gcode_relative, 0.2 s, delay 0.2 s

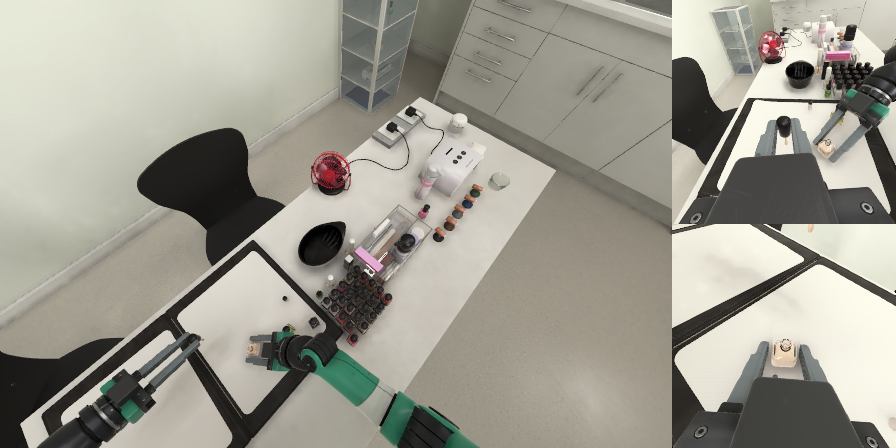R 331 191 28, 25 72 -64, 94 -33 0, 40. L 369 280 172, 58 -69 -43, -76 -64 0, 17. Base. Camera 261 -18 763, 44 -13 -89, -28 -96 0

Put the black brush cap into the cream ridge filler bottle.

T1 G91 G1 X0.0 Y0.0 Z0.0 A0.0 B0.0 C0.0 S0.0
T2 G91 G1 X0.0 Y0.0 Z0.0 A0.0 B0.0 C0.0 S0.0
